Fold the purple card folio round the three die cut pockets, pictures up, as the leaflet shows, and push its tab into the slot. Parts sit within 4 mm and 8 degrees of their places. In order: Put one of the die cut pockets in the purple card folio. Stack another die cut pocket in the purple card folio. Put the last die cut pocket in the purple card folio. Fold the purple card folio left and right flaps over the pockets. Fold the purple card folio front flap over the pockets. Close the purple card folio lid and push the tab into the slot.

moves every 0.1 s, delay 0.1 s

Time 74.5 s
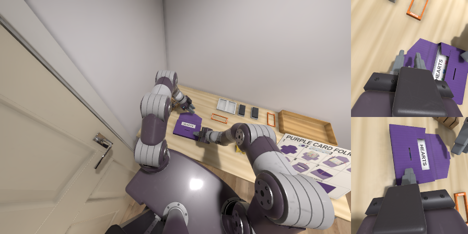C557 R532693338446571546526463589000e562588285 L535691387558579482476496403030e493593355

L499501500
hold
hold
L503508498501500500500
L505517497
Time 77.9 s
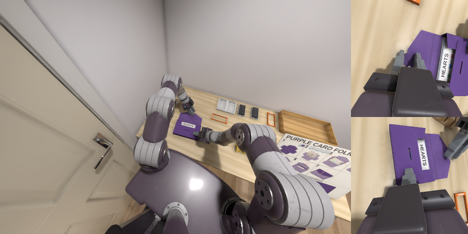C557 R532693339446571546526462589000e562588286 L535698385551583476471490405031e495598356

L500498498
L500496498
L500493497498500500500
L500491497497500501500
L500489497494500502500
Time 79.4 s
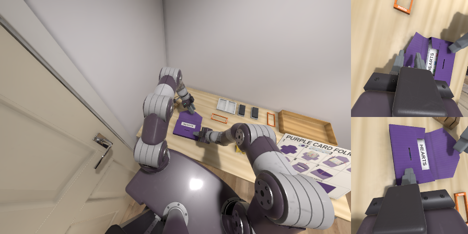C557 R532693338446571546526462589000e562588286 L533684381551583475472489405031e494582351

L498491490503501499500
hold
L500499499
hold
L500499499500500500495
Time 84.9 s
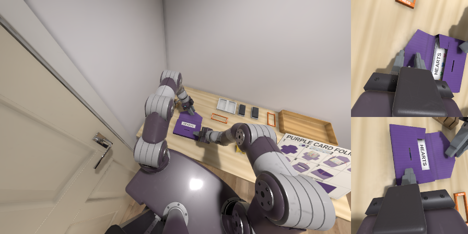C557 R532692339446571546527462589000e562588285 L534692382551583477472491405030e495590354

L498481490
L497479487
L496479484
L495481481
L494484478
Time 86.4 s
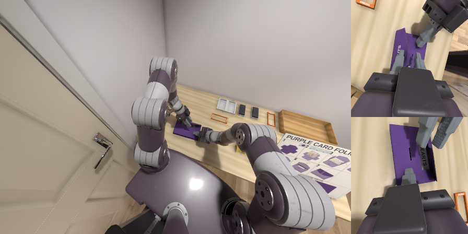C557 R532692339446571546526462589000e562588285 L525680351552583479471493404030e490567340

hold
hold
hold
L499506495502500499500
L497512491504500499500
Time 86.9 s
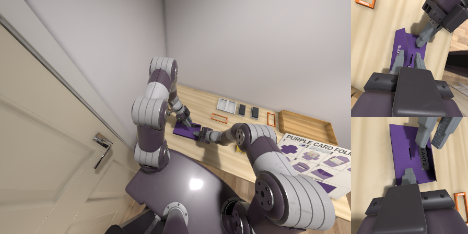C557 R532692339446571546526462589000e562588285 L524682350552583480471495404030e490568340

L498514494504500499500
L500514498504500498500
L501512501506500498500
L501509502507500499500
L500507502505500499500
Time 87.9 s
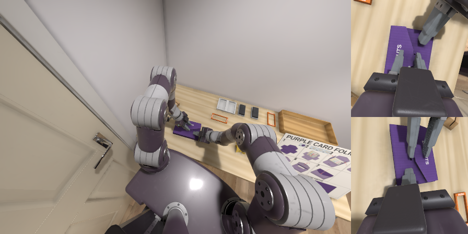C557 R532692339446571546527462589000e562588286 L524691350555583489471507405032e489576340

L500502499
L500502499
L499502498
L499501498498500501500
L500501498
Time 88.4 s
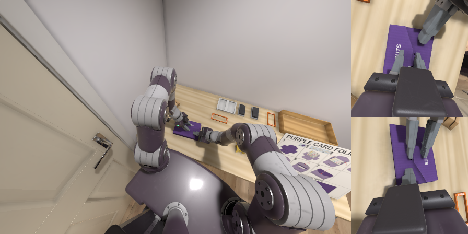C557 R532692339446571546527462589000e562588286 L524692349555583488471506405031e489577341

L500502498498500501500
L500502498
L500501498
hold
L500500498
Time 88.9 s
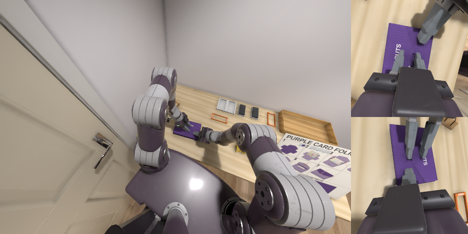C557 R532692339446571546527462589000e562588286 L524693349554583487471504404030e489578341

hold
hold
hold
L500501499
hold
L500502498
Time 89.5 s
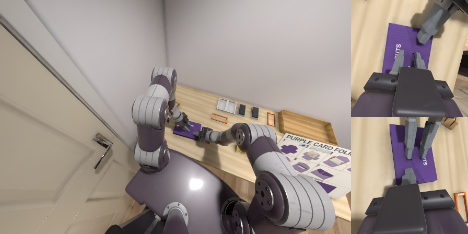C557 R532692339446571546527462589000e562588286 L524693349554583487471504404031e489578341

L499502497
hold
L499502496
hold
hold
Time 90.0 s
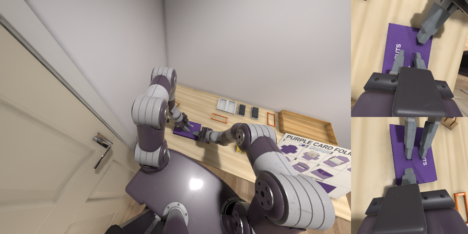C557 R532692339446571546526462589000e562588286 L524693348555583487471505405031e489578341

hold
hold
hold
hold
hold
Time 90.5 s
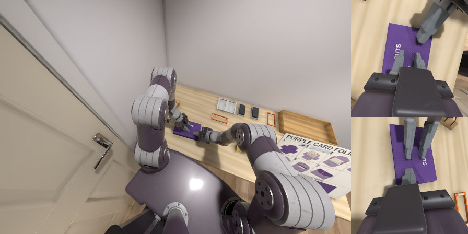C557 R532692339446571546526462589000e562588286 L524693348555583487471505405031e489578341

hold
L500500498502500500500
L501499498505500499500
L501498499507500498500
L501498499507500497500
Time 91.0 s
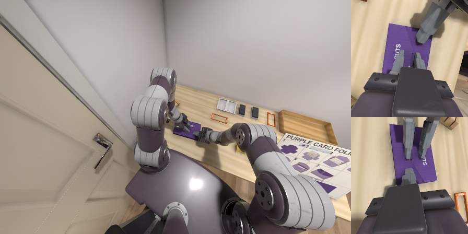C557 R532692339446571546526462589000e562588286 L524692348556583492471510405030e489577338

L500498499507500498500
L500499499506500498500
L500500499504500499500
hold
hold
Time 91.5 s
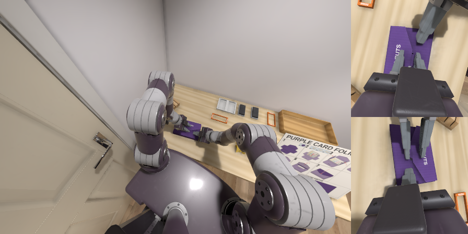C557 R532692339446571546526462589000e562588286 L524692348558581501472521407030e487577335

L500490501501500500500e498492493
L499480503503500499500e496484487
L500478506505500498500
L502480511506500498500
L503482515506500498500
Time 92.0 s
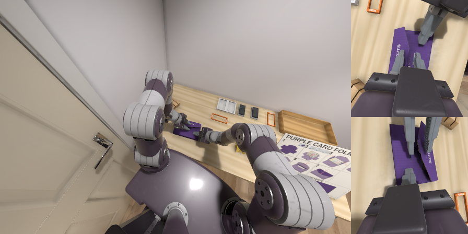C557 R532693339446571546526462589000e562588286 L524683351560580507472529408030e486571329

L503484516506500498500
L502490510504500499500
L501497503
hold
hold
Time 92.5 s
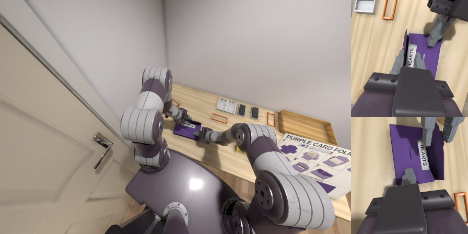C557 R532693339446571546526462589000e562588286 L524679356561578511473534410030e485568328

L500499499503500499500
L500498498507500498500
L500498498508500497500
L500499498507500497500
L500499499504500499500
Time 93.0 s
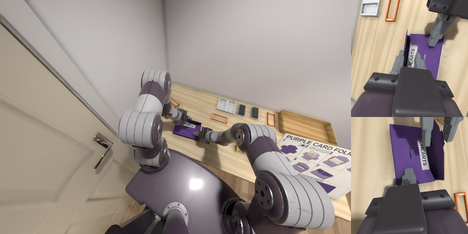C557 R532693339446571546526462589000e562588286 L524679355564574519474545414030e484570324

hold
hold
L501499500500500500495
L501499501
L501499501500500500495
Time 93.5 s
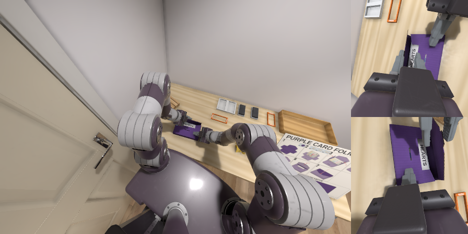C557 R532693339446571546526462589000e562588286 L524678355564574520474546415025e484570324

L501498502
L501498503501500500495
L501498503
L501498502500500500495
L501498502
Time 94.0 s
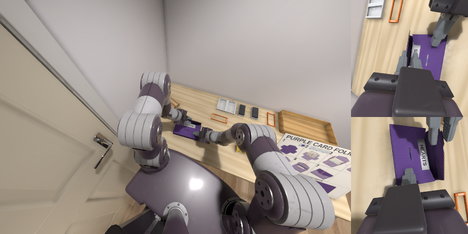C557 R532693339446571546526462589000e562588286 L525678357564574520474546415012e484569324

L501498502500500500497
L502498502501500500500
L502498505503500499497
L503497509505500498500
L504496513507500498500
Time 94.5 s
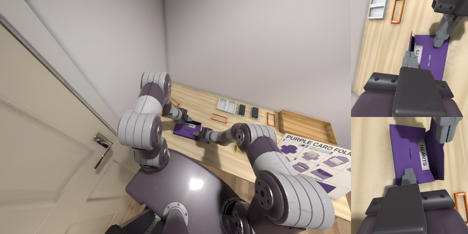C557 R532693339446571546527462589000e562588286 L526677360565572523475550417001e484570324

L505497516508500498497
L506499518510500497500
L506501520511500496500
L506503520512500496500
L506505519513499496500
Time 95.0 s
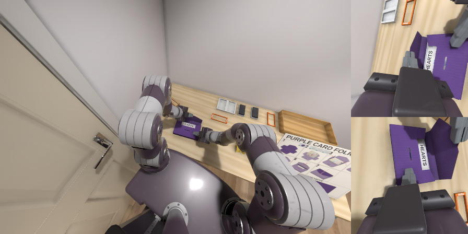C557 R532693339446571546526462589000e562588286 L529677370569563536478566428000e485576325

L506508518513500496500e502521510
L506510517513500496500
Re499503502 L505512515513499496500e503526514
L504512512513499496500
L503511510512500497500e502525514
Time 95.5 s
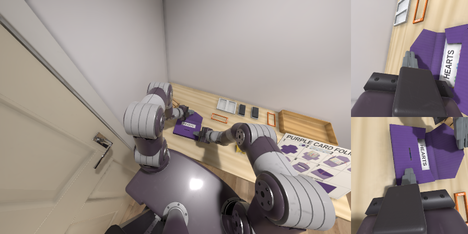C557 R532692339446571546527462589000e562587286 L532681379573548548483581444000e486589331

L502510508512500497500
L501508507511499497500
L501505505509499497500
L500502503
L500500502
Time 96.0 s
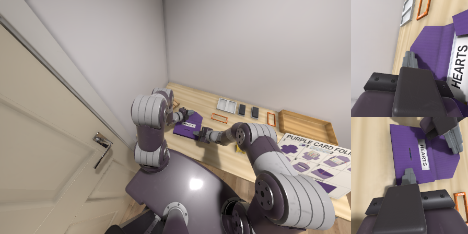C557 R532692339446571546527462589000e562587286 L533686382576535556488591460000e486599335

hold
hold
L499499500502499500530
L499498499
L499497496499500500500
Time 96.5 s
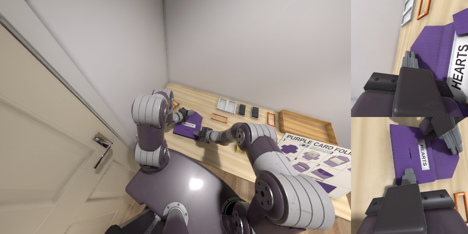C557 R532692339446571546527462589000e562587286 L532686382575534557488591461030e486599334

L499495495495500501500
L499492493488500504500
L499489491481501506500
L499491492474501508500
L499494494469500510500
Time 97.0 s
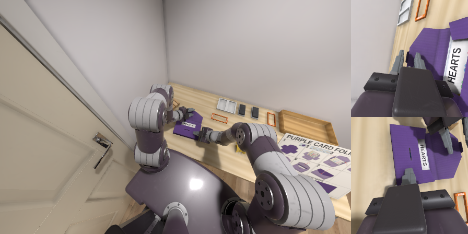C557 R532692339446571546527462589000e562587286 L532682379573550547483579442031e486585333

L499495495468500510500
L498496496471501510500
L498498498482501507500
hold
hold
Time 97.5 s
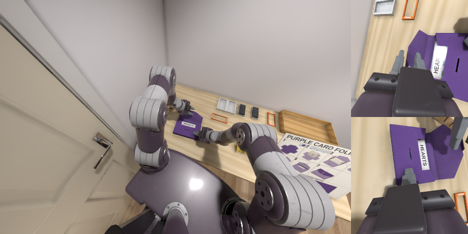C557 R532692339446571546527462589000e562587286 L531681377564575518474543413031e489574339

hold
L501501500487500504500
L502503500474500508500
L500504499472500509500
L498501495475500508500
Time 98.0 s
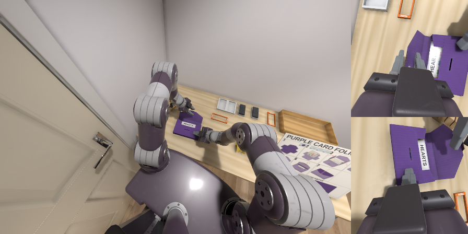C557 R532692338446571546527462589000e562587285 L531682377557582494471513405031e491575347

L496495489482500506500
L494490484490500504500
L494488478496500502500
L493489474
L492493472
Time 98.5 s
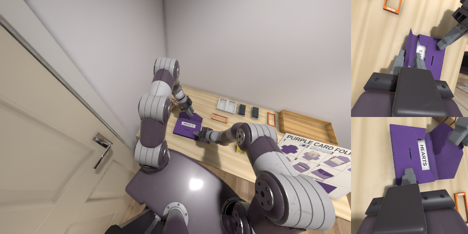C557 R532692339446571546527462589000e562587286 L528678369552583479471494404031e491570346

L492497471
L492501472
L492505473
L492510475500500500500
L493513478502500499500
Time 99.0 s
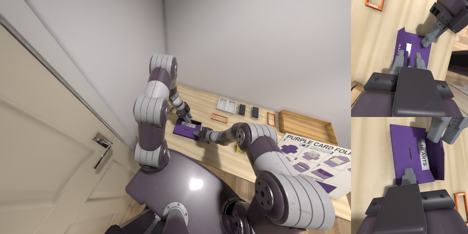C557 R532692339446571546527462589000e562587286 L524679354552583479471494404031e489567342

L495515482503500499500
L497514488504501499500
L499512494504501499500
L499511497504500499500
L500509498503500499500
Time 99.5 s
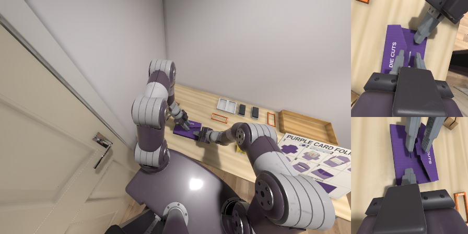C557 R532692339446571546527462589000e562587286 L522687348554583485471501404031e488572341

L500507500503500500500
L500505501
L501503500
hold
hold
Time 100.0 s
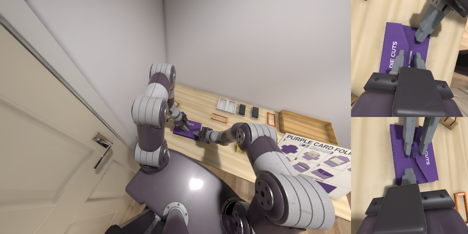C557 R532692339446571546527462589000e562587286 L522690348554583487471504404031e489574342

hold
L500500499499500500500
L499501497498500500500
L499502497498500500500
L500502497498500501500
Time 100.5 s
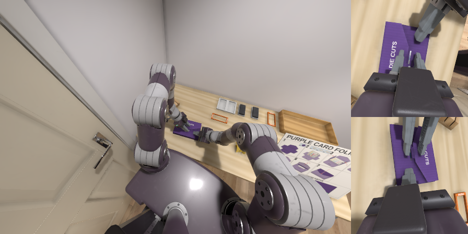C557 R532692339446571546527462589000e562587286 L522691347554583485471501404031e488575342

L500501498498500501500
L500501498498500501500
hold
L500500499
hold
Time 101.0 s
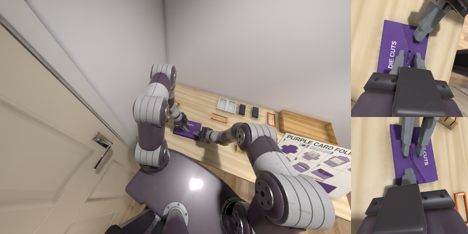C557 R532692339446571546527462589000e562587286 L522691347553583483471499404031e489576343

hold
L500500499
L500500498499500500500
L499501497
L499501497499500500500
hold
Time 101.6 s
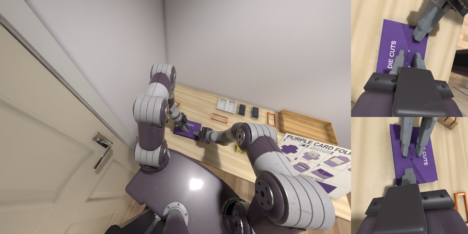C557 R532692339446571546527462589000e562587286 L521692346553583482471497404031e488576344

L500501497
L500501496
L499501496499500501500
L499502496
hold
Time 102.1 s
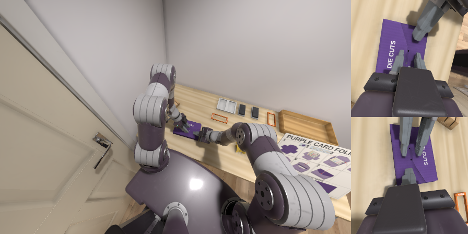C557 R532692339446571546527462589000e562587286 L521692346553583482471498404031e488576344

hold
L499502495
hold
L499502495
L499502494
hold
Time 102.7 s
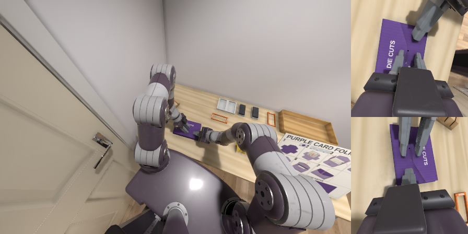C557 R532692339446571546526462589000e562587286 L521692345553583482471498404032e488576343

L499502494
hold
hold
hold
L500501496
L500500497
